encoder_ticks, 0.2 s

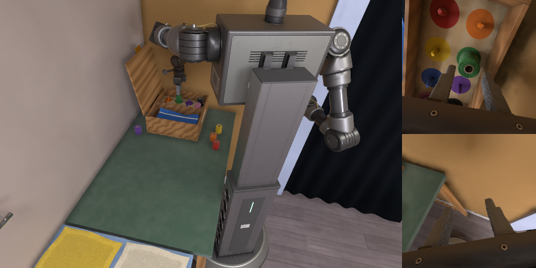R joints -33 14 -3 133 -13 -54 16, 340 -248 188, 68 13 -72, 20 -98 2, 50. L joints 77 19 -118 57 -56 6 -153, 603 262 143, 0 0 -100, 96 -29 0, 42. Torso joints 941. Base. Camera -757 387 969, 74 -16 -65, -16 -99 6
1677,2208,2015,3566,1898,1432,2232,50,2928,2264,707,2702,1407,2115,304,42,941,0,0,2048

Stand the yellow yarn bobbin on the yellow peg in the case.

1676,2208,2015,3567,1899,1432,2231,50,2942,2280,719,2767,1394,2087,333,45,941,0,0,2048
